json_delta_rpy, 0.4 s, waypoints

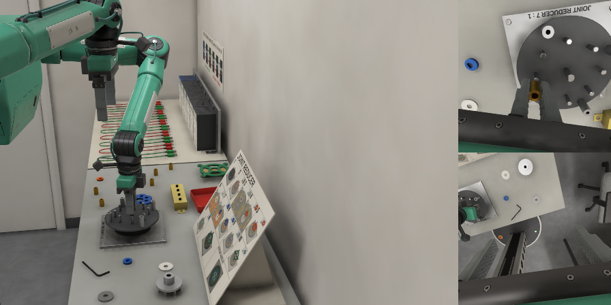R 410 -289 509, 0 0 -100, 0 -100 0, 110. L 409 1 105, -1 0 -100, 17 99 0, 14. Base. Camera 609 -1414 843, 6 93 -37, 100 -6 1

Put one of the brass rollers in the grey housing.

{"right": {"position": {"x": -0.3, "y": -0.4, "z": -0.1}}, "left": {"position": {"x": 0.7, "y": 2.0, "z": -5.5}, "rotation": {"roll": 0.0, "pitch": 0.0, "yaw": 0.1}, "grip": 0.00}}
